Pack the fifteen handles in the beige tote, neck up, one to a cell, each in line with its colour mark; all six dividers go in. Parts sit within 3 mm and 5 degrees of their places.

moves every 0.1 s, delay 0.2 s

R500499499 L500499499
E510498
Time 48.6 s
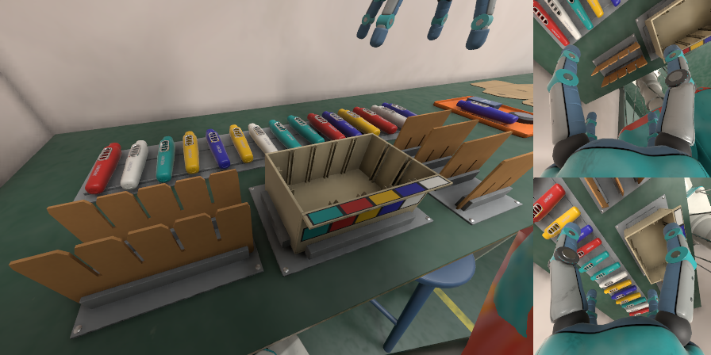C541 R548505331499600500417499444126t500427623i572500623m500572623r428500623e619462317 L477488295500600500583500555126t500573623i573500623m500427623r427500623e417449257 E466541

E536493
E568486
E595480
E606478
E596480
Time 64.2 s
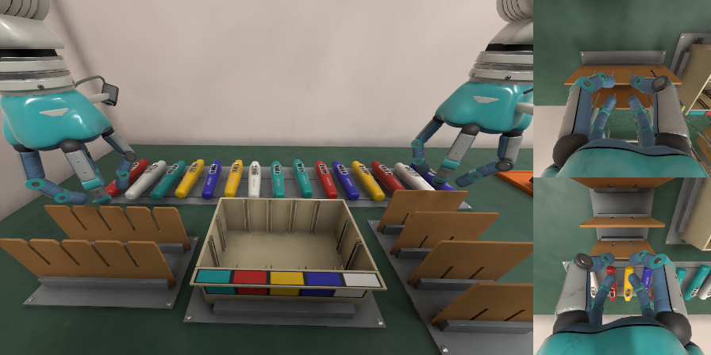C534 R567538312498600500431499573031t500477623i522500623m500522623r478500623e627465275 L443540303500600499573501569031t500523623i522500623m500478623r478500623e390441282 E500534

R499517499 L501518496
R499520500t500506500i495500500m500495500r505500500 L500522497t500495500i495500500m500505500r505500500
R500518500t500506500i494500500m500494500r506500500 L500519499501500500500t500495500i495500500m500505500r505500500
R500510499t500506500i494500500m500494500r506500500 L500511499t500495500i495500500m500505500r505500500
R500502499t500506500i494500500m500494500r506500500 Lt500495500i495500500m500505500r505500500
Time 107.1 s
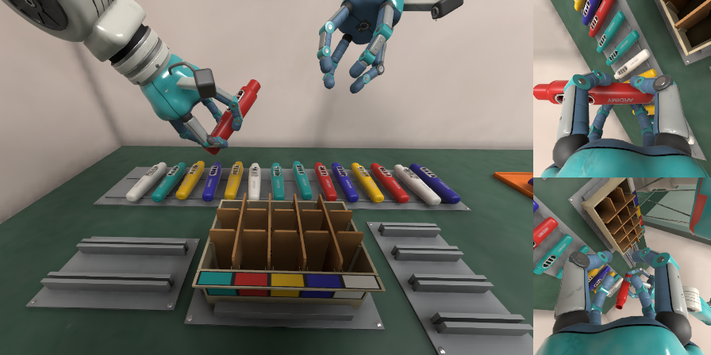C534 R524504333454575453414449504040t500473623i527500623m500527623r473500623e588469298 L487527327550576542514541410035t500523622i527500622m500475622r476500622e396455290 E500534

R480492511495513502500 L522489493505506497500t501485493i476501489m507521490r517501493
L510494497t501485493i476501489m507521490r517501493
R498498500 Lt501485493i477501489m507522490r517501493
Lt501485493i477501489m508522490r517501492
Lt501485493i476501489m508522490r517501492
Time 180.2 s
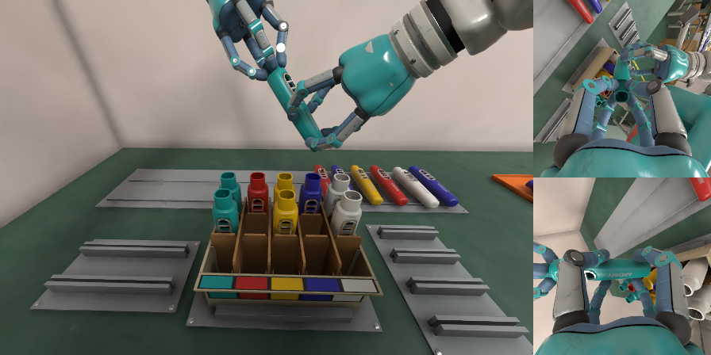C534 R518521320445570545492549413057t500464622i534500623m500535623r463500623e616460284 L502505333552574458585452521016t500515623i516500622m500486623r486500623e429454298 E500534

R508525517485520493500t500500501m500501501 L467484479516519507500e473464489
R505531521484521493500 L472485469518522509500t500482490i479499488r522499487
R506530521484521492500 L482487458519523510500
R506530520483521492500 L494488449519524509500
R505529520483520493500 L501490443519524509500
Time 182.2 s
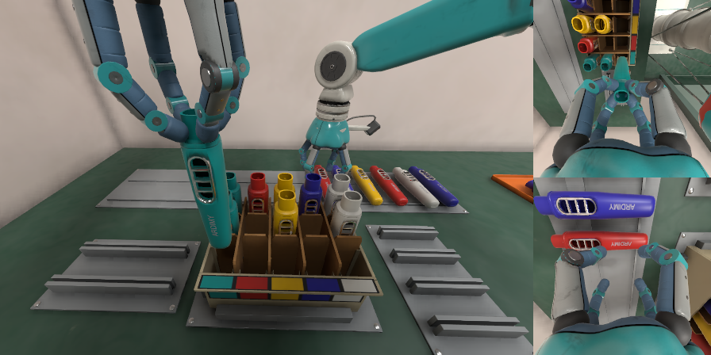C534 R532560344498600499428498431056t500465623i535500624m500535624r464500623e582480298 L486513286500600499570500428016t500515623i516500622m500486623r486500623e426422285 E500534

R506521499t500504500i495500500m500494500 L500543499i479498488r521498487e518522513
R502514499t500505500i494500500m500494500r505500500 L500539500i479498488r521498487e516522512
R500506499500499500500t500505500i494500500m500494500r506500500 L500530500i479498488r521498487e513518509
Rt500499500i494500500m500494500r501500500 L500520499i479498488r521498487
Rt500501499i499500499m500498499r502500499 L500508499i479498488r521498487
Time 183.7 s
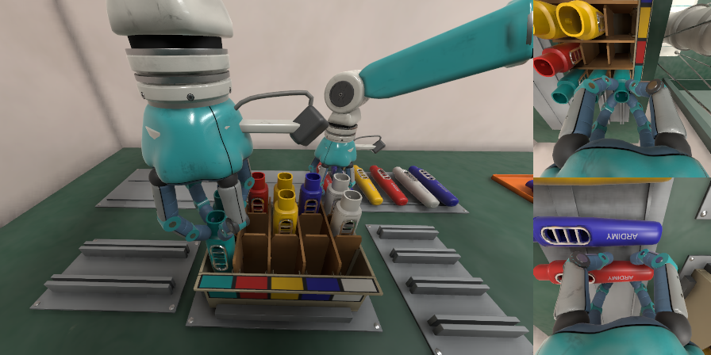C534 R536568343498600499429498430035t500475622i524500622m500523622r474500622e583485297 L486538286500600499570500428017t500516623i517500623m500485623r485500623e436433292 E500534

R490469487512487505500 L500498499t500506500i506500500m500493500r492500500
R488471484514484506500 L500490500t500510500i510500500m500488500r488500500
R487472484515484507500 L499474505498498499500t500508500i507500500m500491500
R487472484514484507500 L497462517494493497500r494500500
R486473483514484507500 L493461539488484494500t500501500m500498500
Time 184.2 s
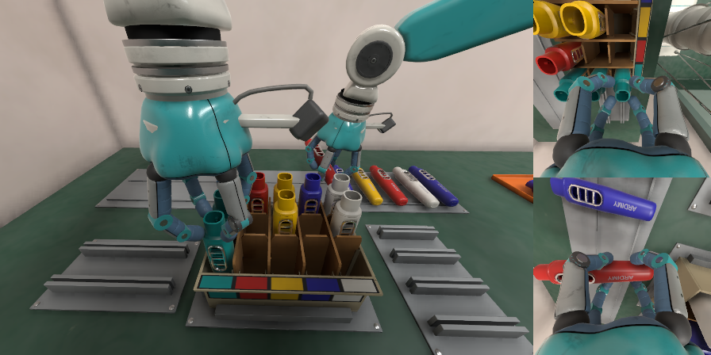C534 R530551337485597521448510415035t500475622i524500622m500523622r474500622e597470295 L486534287500600498571498429037t500526623i525500623m500475623r475500623e432432291 E500534

R486474484515483507500 L490465556482478492500
R487474485515483507500 L488468562480476491500
R488473484515484507500 L492468560479476490500
R488473483514484507500 L500468555479476490500
R488474484514485507500 L511470549480475490500
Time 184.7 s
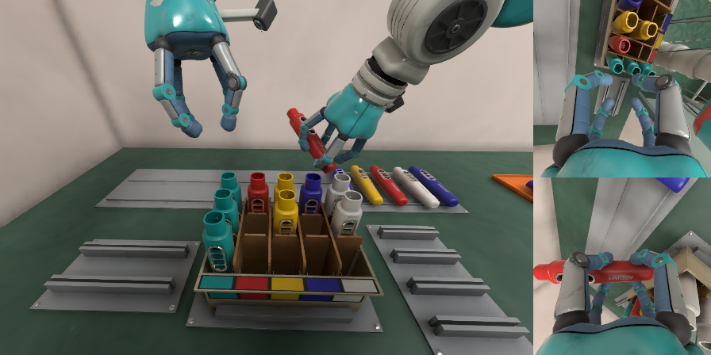C534 R523536328463585539473530408035t500475622i524500622m500523622r474500622e607465290 L483515315521593471589469466040t500527623i526500623m500473623r473500623e414441293 E500534

R489476486513486506500 L525473541480475490500
R490480488510488505500 L533477530482478491500
R493484491508491504500 L532483518486484494500
R496489494505495502500i478499490r523499489 L524489510491489496500
R498494497502498501500i478499490r523499489 L512494504
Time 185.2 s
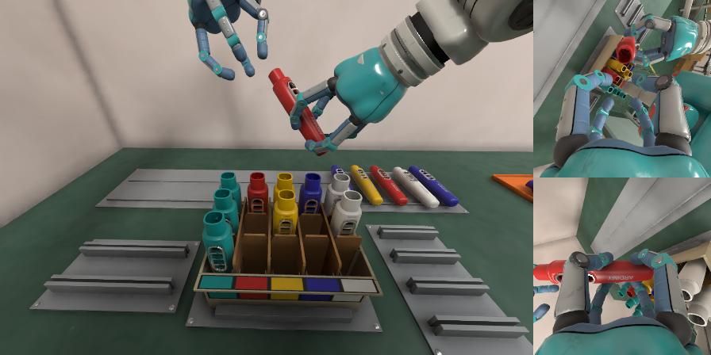C534 R517524321445571544490548413035t500475622i524500622m500523622r474500622e613464286 L496502334550574455586452516040t500527623i526500623m500473623r473500623e429454298 E500534

Ri478499490r523499490
Ri478499490r523499490
R500499499i478499490r523499490 L500499499
Ri478499490r523499490 Lt500497500i498500500m500503500r502500500
Ri478499490r523499490 L503502497501499500500t500495500i496500500m500504500r504500500
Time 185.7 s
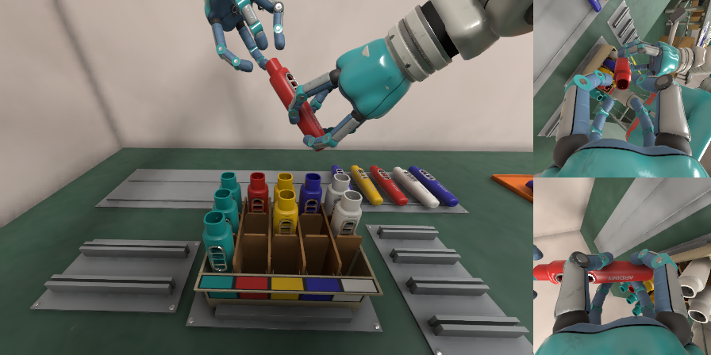C534 R516523321444569545492549413035t500475622i524500622m500523622r474500622e614464286 L499501336553572455584451522040t500527623i526500623m500473623r473500623e432456299 E500534

Ri478499490r523499490 L507507495m500504500
Ri478499490r523499490 L508509494t500495500i496500500m500505500r504500500
Ri478498490r523498490 L508509494t500495500i496500500m500505500r504500500e502500499
Ri478498490r523498490 L505505495t500495500i496500500m500505500r504500500
Ri478498490r523498490 Lt500495500i496500500m500505500r504500500
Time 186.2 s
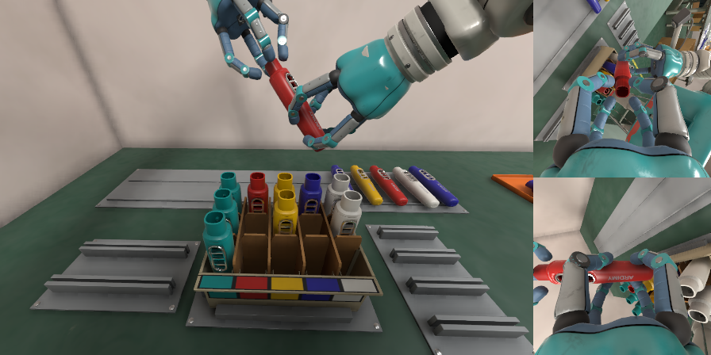C534 R516523321444569545492549413035t500475622i523500622m500523622r474500622e614464286 L502504334554572456584451522029t500521623i522500623m500478623r477500623e431456299 E500534

Ri478498490r523498490 Lt500495500i496500500m500505500r504500500
Ri478498490r524498490 Lt500501500i496500500m500505500r504500500
Ri478498490m499478490r524498490 Li496500500m500505500r504500500
Ri478498490m499478490r524498490 Li500500501m500500499r504500500
Rt500513494i482499492m499482492r519499492 Li501500500r504500500
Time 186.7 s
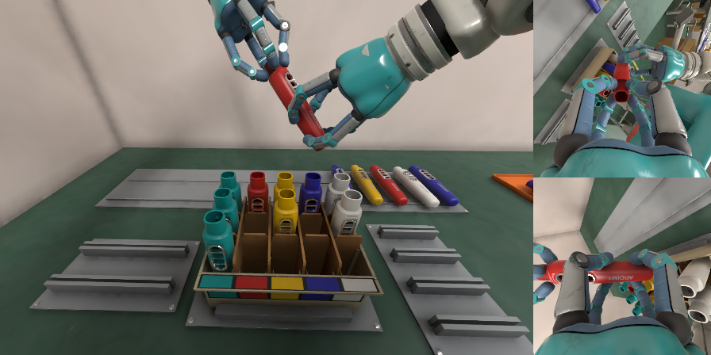C534 R516523321444570545492549413035t500475622i523500622m500523622r474500622e614464286 L503505333554572456584451522020t500517624i518500623m500484624r482500623e432456299 E500534

Rt500505499i493499498m500493498r508499498 L500498499t500499500m500499500r505500500
R499498500t500499500i501500500m500501500r499500500 L500498500t500494497i490500495m500510496r507500496
Rt500498500i502500500m500502500r498500500 Lt500488494i482500491m500517492r514500491
R500498499t500497500i503500500m500503500r497500500 Lr513500492
R502496497t500497500i503500500m500503500r497500500 Lt500489494i482500491m500517491r515500491
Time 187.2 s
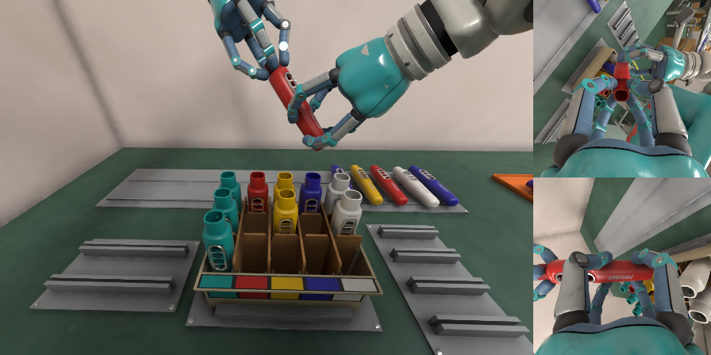C534 R516523321444569545491549413040t500472623i526500623m500526623r471500623e614463286 L503505334554572456584451522017t500517623i517500623m500486622r486500622e432456299 E500534

R505494495t500489500i513500500m500513500r489500500 L499498498501500500500t500489495r515500492
R512490493499502499500t500489500i511500500m500512500 L495496497503502501500
R519490492496506497500t500493500m500509500r493500500 L488494496505506503500r514500492
R521504501491513495500i504500500r498500500 L479490491510512505500
R518521513487519493500 L471486486514517507500
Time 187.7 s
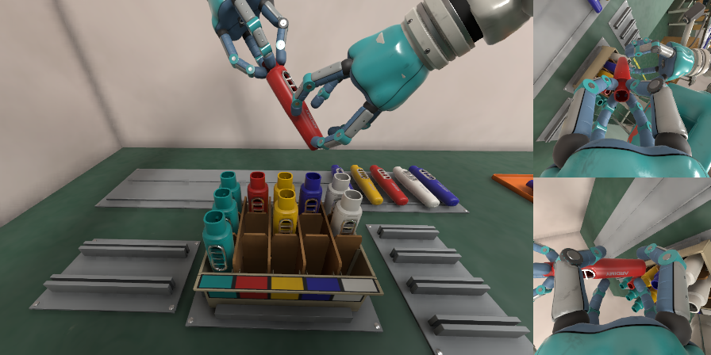C534 R521520319447572545489547412063t500461623i537500623m500537623r461500623e617460283 L500504333550575457586452517016t500516622i517500623m500486622r487500622e430453298 E500534

R515529520485521492500 L473485480517521508500
R515531521484522492500 L482486472518523509500
R516530520484522492500 L496487463519524510500
R516530519483521493500 L507489457520524510500
R516530520482519494500 L514491453519524509500r514500493e510462483
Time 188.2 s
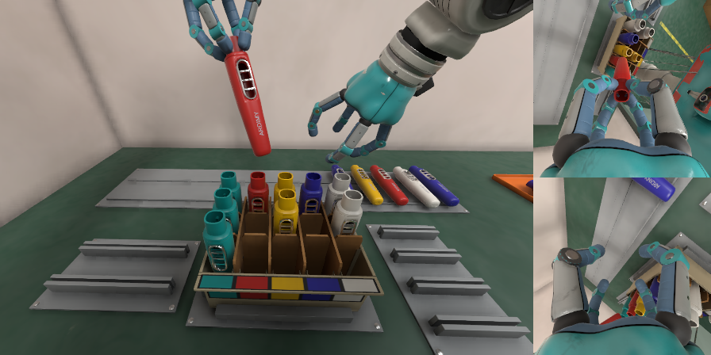C534 R531535329475589537460525412064t500461623i538500623m500538623r461500623e609462289 L489498320523593470589468468016t500516622i517500623m500486622r487500622e421436292 E500534

R516531521481518494500 L517494452519523509500
R515529521481517494500 L517509456517520508500m499517491
R514527519482516494500 L514526464513516506500
R511521515486512495500 L507532479507510504500
R508515511490509497500 L502528493
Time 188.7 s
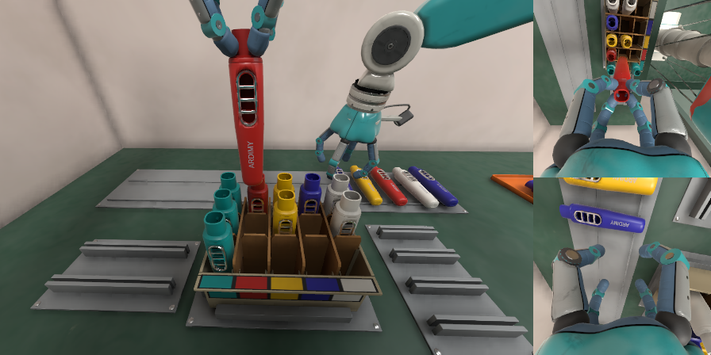C534 R538552339493599511436504424064t500461623i538500623m500538623r461500623e598470294 L496500300502600496573496432016t500516623i517500623m500486622r487500622e427422286 E500534

R505507506495505498500 L500516498
L500505499
hold
hold
L500498499
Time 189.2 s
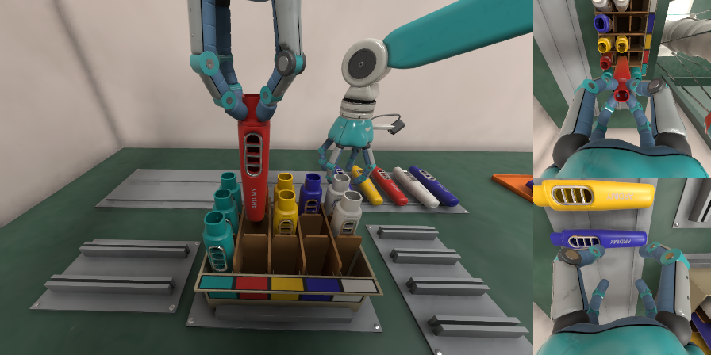C534 R542558343498600498428497431064t500461623i538500623m500538623r461500623e590477297 L497510296500600499569500428016t500516623i517500623m500486622r487500622e433424287 E500534

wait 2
L500498499i482501491m499517491r514501493
L500498500i482501491m499517491r513501493
Li482501491m499517491r513501493
Li482501491m499517491r514501493
Li482501491m498517491r514501493
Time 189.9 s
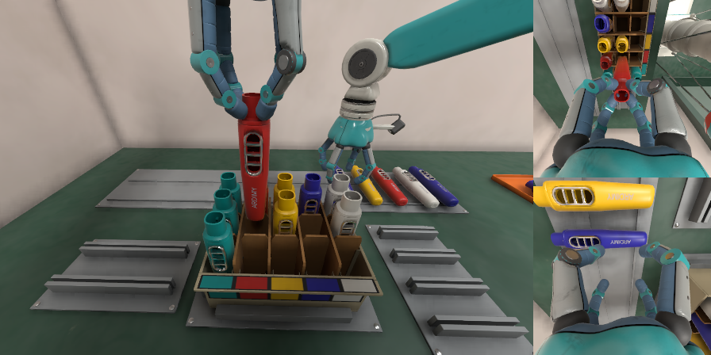C534 R542558343498600499428498431064t500461623i538500623m500538623r461500623e590477297 L497510296500600499569500428016t500516623i517500623m500486622r487500622e433424287 E500534

R503501499t500505500i495500500m500495500r505500500 L499503499i482501491m498517491r513501493
R509506499 L498511499501500499500i482501491m498517491r513501493e502502501
R514514499t500505500m500495500r505500500 L498522499501500498500i482501491m498517491r513501493e504506503
R515520499t500505500i496500500m500495500r505500500e505509497 L500533499501500499500i482501491m498517491r513501493
R511523499501500501500t500505500i496500500m500495500r505500500 L500541499i482501491m498517491r513501493
R505521499t500505500i496500500m500495500r505500500 L500543499i482501491m498517491r513501493
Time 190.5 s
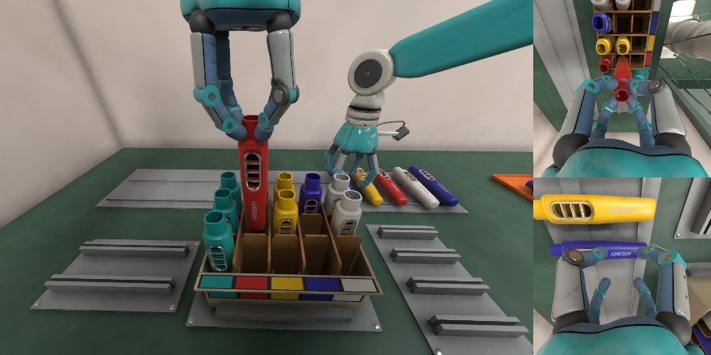C534 R546562343498600499428498431054t500466623i534500623m500534623r466500623e592478296 L496517297501600500569499428016t500516623i516500623m500486622r487500622e434425288 E500534

R501514499t500505500i496500500m500495500r505500500 L499539499i482501491m498517491r513501493
R499505499t500505500i496500500m500495500r505500500 L499529499i482501490m498517490r513501493
Rt500499500i496500500m500495500r501500500 L500518499i482501490m498517490r513501493
Rt500499500i496500501m500495500 Li482501490m498517490r513501493
Ri496500501m500500499 Li482501490m498517490r513501493
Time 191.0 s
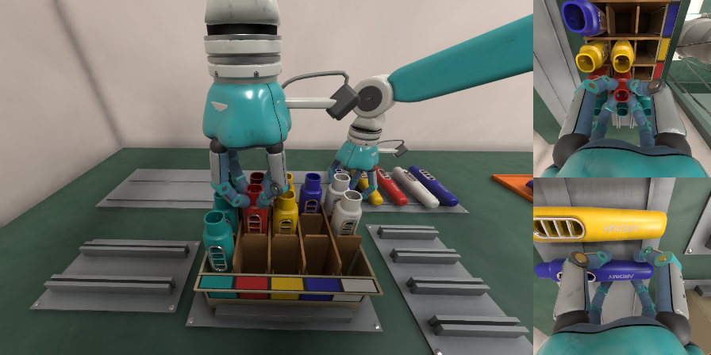C534 R548570343497600500427498431042t500472624i528500623m500527623r471500624e592484295 L496538296501600500569500428016t500516623i516500623m500486622r486500622e441437293 E500534

Rt500505499i496500499m500496498r507500498 Lt500487494i480501489m498519489r515501492
Rt500512496i487500494m500486494r516500494 Lt500489494i482502490m498517490r513502493
Rt500518493i479500489m500477490r525500489 L500499499i482502490m498517490r513502493
Rt500518492i478500489m500476489r525500489 Li482502490m497517490r513502493
Rm500478490 Li482502491m497517491r513502493
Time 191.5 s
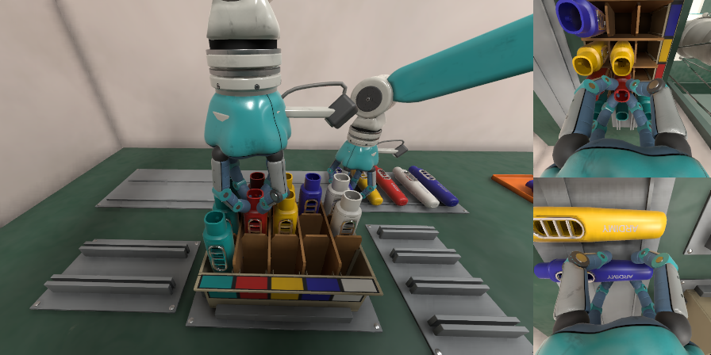C534 R548570343497600500428498431037t500473623i525500622m500524622r473500623e592484295 L496539296501600500569500428016t500516623i516500623m500487622r487500622e441437293 E500534

Rt500516493 Li482502491m497517491r513502493
L500500500i482502491m497517491r513502493
Rr523500490 Li482502490m497517490r513502493
L500500499t499488494i481502489m497518489r514502492
Lt499487493i479502488m497521488r516502491
Lt499485492i476502486m497523486r518502489
Lt499487494i480502489m498519489r516502492
R500492499 Lt500495498i492501496m499508496r506501497
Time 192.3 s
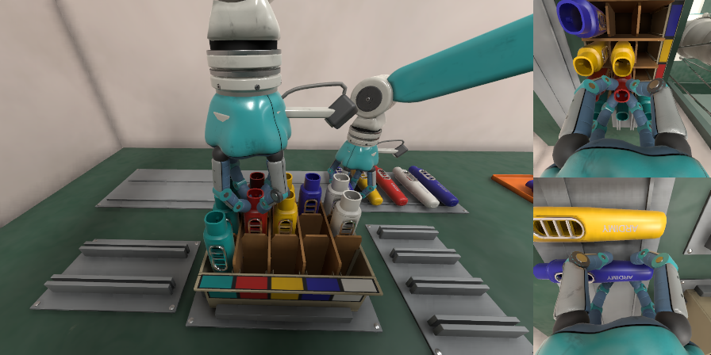C534 R548570343497600500427498431035t500474622i524500622m500523622r474500622e592484295 L496539296501600500569500428016t500516622i516500623m500487622r487500622e441437293 E500534

R499484499501499500500 L500501499t500501500i501500500m500499500r499500500
R495475496504496501500 Lt500502500i502500500m500498500r498500500
R490470492507493503500 Lt500503500i503500500m500497500r497500500
R485469489510489505500 L500498499t500504500i504500500m500496500r496500500
R481470486513485506500e519478494 L500495499t500508500i508500500m500488501r488500501
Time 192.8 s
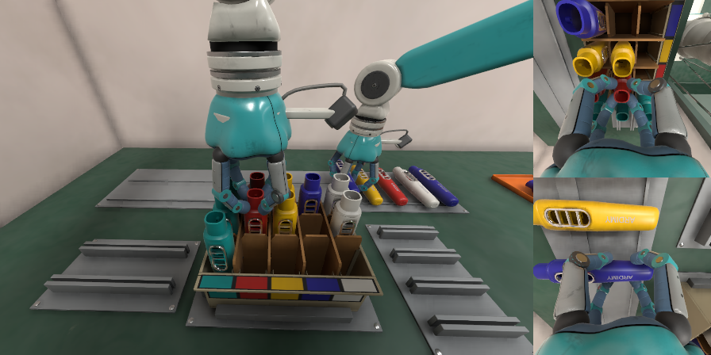C534 R546561341495600505432500427035t500474622i524500622m500523622r474500622e597477294 L496539296501600500569500428021t500519623i519500623m500484622r485500622e441438293 E500534

R479472484515484507500e518478493 L498481503499498499500
R479472483515484507500 L495466509496496499500m500492500
R478472484515483507500 L488461525489489496500m500497500r497500500
R479474484515483507500 L480463541482481493500r499500500
R479474485515484506500 L475465550479477492500
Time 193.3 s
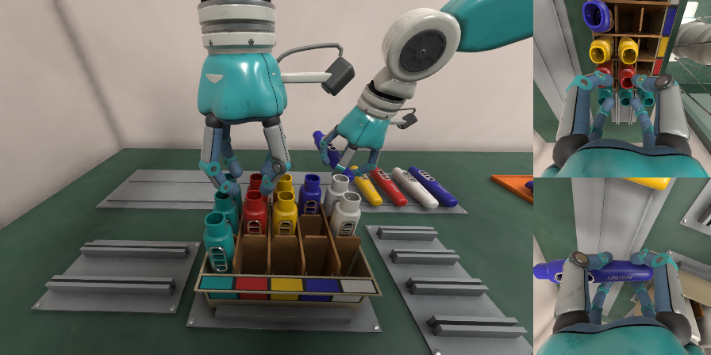C534 R534546334478593528455515412035t500474622i524500622m500523622r474500622e606468291 L494528302504600493575492434039t500526623i526500623m500474623r474500623e431436293 E500534

R479473485515484506500 L477466549478476491500
R480472484515484507500 L487467544479475491500
R480473484514484507500 L498470539479475491500
R481476486513485506500 L513473533480476491500
R483478488512487505500 L525476527482476491500
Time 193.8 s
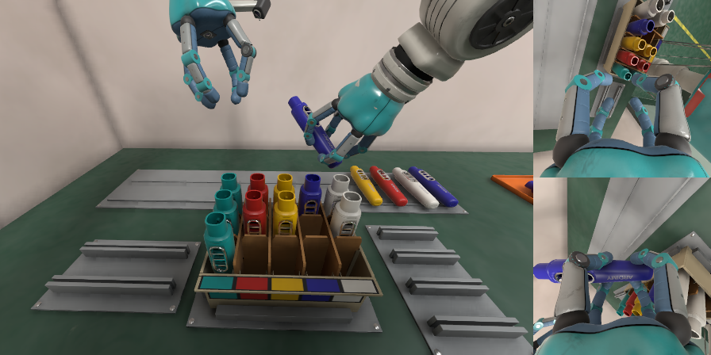C534 R524533326458581541477535409035t500474622i524500622m500523622r474500622e611465288 L486511325528589465590463477040t500526623i527500623m500473623r474500623e419445295 E500534

R487482490509490504500 L528482518486480493500
R491487492506493503500 L525488510489486495500
R495493495504496502500 L515493504494493497500
hold
hold
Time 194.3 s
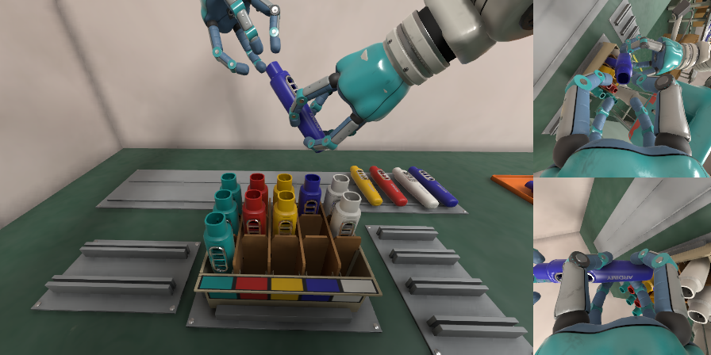C534 R516524321444569545491549413035t500474622i524500622m500523622r474500622e614465286 L499501336553572455585451521040t500527623i527500623m500473623r474500623e430455299 E500534

L500499499
hold
Lt500498500i498500500m500502500r502500500
L503502498t500496500i495500500m500505500r504500500
Ri479499490m499479491r523499490 L507506496501499500500r504500500
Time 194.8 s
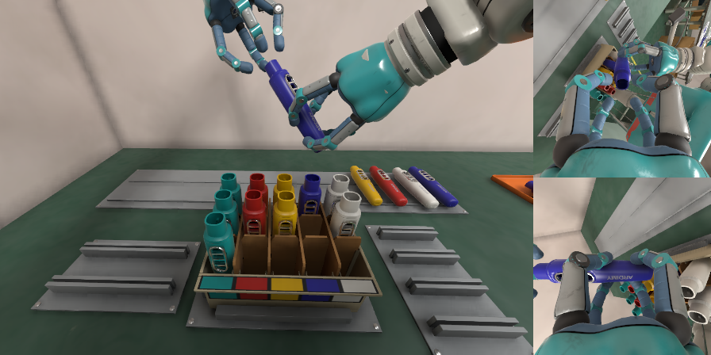C534 R516524321443569545491550414035t500474622i524500622m500523622r474500622e614465286 L499501336553572455584451522040t500526623i527500623m500473623r474500623e432456299 E500534

L509509494t500496500i495500500m500505500r505500500
R500498499 L507508494t500496500i495500500m500505500r505500500
L505505496t500496500i495500500m500505500r505500500
Ri479499489m499479490r523499489 L502501498t500496500i495500500m500505500r505500500
Ri479499489m499479490r523499489 Lt500496500i495500500m500505500r505500500
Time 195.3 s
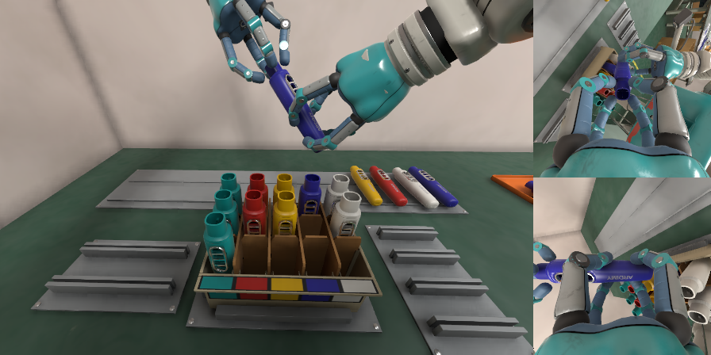C534 R516524321443569545491550414035t500474622i524500622m500523622r474500622e614465286 L503505334554572456584451522027t500520623i520500623m500480623r480500623e432457299 E500534

Ri479499489m499479490r523499489 Lt500496500i495500500m500505500r505500500
Ri479499489m499479490r523499489 Lt500501500i497500500m500505500r505500500
Ri479499489m499479490r523499489 Lt500498499i496500498m500503498r503500498
Rt500514494i482499491m499482492r520499491 Lt500491496i487500493m500512493r512500493
Rt500506498i492500497m500492497r509500497 Lt500485492i478500487m500520488r520500487
R499498500t500499500i501500500m500501500r499500500 L499498499t500483491i476500485m500523486r524500485
Rt500498500i502500500m500502500r498500500 Lr523500486
Rt500497500i502500500m500503500r498500500
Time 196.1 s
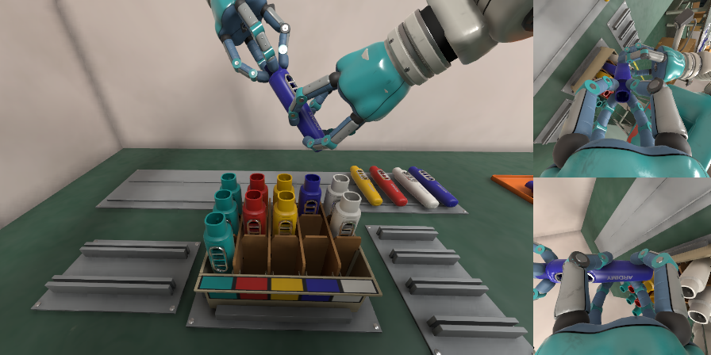C534 R516524321443569545491550414036t500474622i524500622m500523622r474500623e614465286 L503506334554572456584451522017t500516623i515500623m500486623r485500623e432457299 E500534

R502497498t500497500i503500500m500503500r497500500
R505494496t500489500i511500500m500513500r490500500
R514489492499502499500i512500501r488500500 L499494498502503501500
R524486489497505498500t500494500i509500501 L498490497505506503500
R532497497492512495500m500504500r497500500 L501485490509511505500e506479496
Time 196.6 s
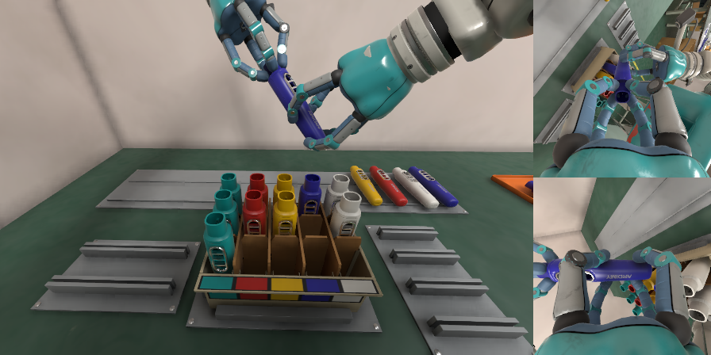C534 R517523321443569545491550414048t500468623i529500622m500529623r468500623e615464285 L503506334554572456584451522016t500516622i515500623m500486622r485500622e431457299 E500534

R535513509488519493500 L504482482514516506500
R535523517486522492500 L509483473517520508500
R533526519485523492500 L514488464519523509500
R530529519484522492500 L518491459519524509500
R527531520482521493500 L519492458519523509500
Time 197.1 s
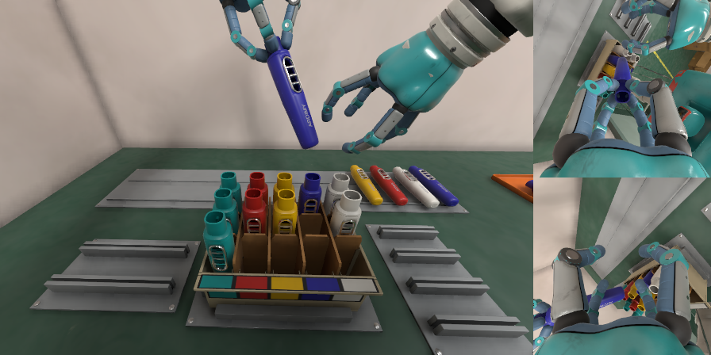C534 R535527324466583544469534411063t500462623i538500623m500538623r461500623e619459282 L505498325533587463591460486016t500516622i515500623m500486622r485500622e434441295 E500534

R524533522481520494500 L519493458519523509500e520465482
R522534523480519494500 L519495457519523508500e523466479
R520534522480517494500 L518509461517520507500
R518533521481515495500 L514526467514517506500
R514526517485512496500 L508532480509510504500
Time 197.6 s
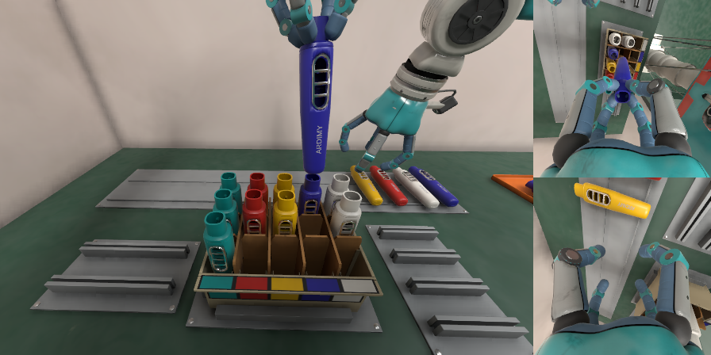C534 R548544335488597523442512419063t500462623i538500623m500538623r461500623e611464288 L513496305508599486580485441016t500516622i515500623m500486622r485500622e443426287 E500534

R510518512490509497500 L503529493503504502500
R505508507495505498500 L501517498
hold
hold
hold
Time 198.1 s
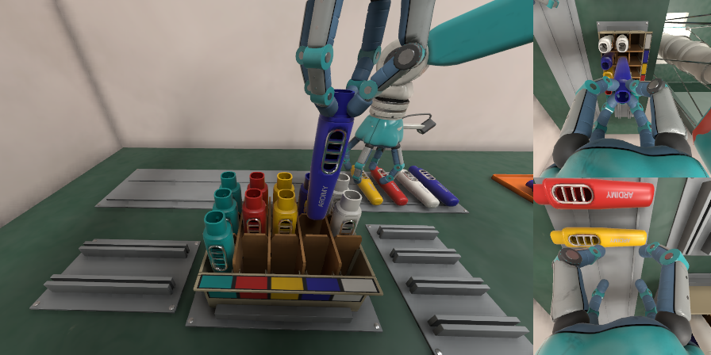C534 R555557343498600499428498431063t500462623i538500623m500538623r461500623e600475293 L517510296500600499569499428016t500516622i515500623m500486622r485500622e452426285 E500534

hold
hold
R507504499t500505500i495500500m500496500r505500500 L500508499501499499500
R514511499 L500519499
R516519499i495500500m500496500r505500500 L500530500501499500500i477501486r522501487
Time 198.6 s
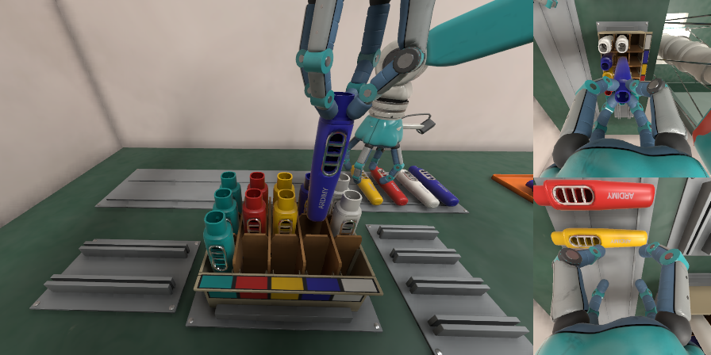C534 R555557343498600499428498431063t500462623i538500623m500538623r461500623e600474293 L517510296500600499569499428016t500516622i515500623m500486622r485500622e452426285 E500534

R514523499t500504500i495500500m500496500r505500500e502512498 L500539500e512517505
R508522499t500504500i495500500m500496500r505500500e498512499 L500543499
R502517499t500504500i495500500m500496500r505500500e496511500 L500541499
R500509499t500504500i495500500m500496500r505500500e497507500 L500533499
Rt500504500i495500500m500496500r505500500e499502500 L500523499e504519506
